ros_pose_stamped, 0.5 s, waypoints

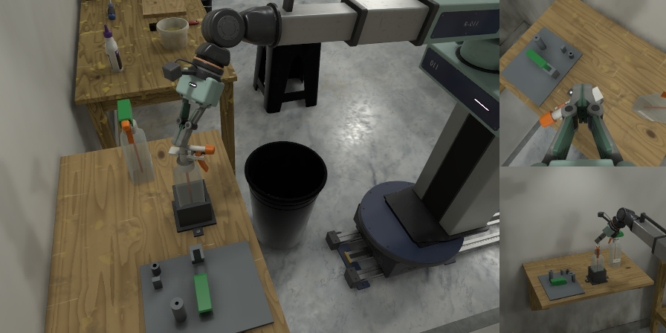R 929 154 1049, 50 41 -76, 64 -77 0, 0. Camera 954 719 1543, -20 -67 -72, -96 28 1
pose: {position: {x: 0.9290, y: 0.1535, z: 1.0488}, orientation: {x: -0.883, y: -0.317, z: -0.327, w: 0.115}}
gripper: {position: 0.0000}

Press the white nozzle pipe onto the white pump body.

pose: {position: {x: 0.9275, y: 0.1520, z: 1.0622}, orientation: {x: -0.885, y: -0.318, z: -0.320, w: 0.117}}
